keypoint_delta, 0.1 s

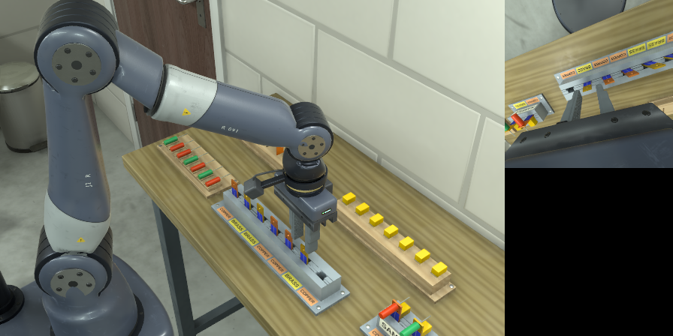R 56 732 718, 0 100 1, -53 -1 85, 30. Base. Camera 827, -3 62 78, 100 4 0

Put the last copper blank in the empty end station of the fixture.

R498488522493500496506500503 B500500500
